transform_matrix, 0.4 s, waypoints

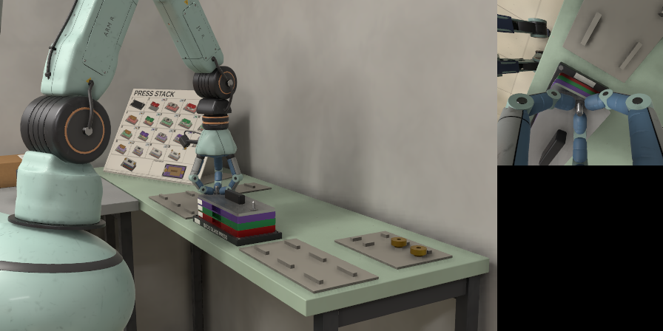R 343 -12 63, 0 1 -100, 92 -39 0, 16, tips 0 -16 132, 13 8 132, -14 8 132. Base. Camera -693 -953 374, 76 62 -17, 63 -78 -2
matrix: 0.393 0.919 -0.001 0.343 0.919 -0.393 0.008 -0.012 0.007 -0.004 -1.000 0.063; gripper: 0.016; thumb: 0.000 -0.016 0.132; index: 0.013 0.008 0.132; middle: -0.014 0.008 0.132
base: 0.000 0.000 0.000

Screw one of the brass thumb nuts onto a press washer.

matrix: 0.393 0.919 -0.002 0.342 0.919 -0.393 0.008 -0.012 0.007 -0.005 -1.000 0.109; gripper: 0.017; index: 0.014 0.008 0.132; middle: -0.015 0.008 0.132
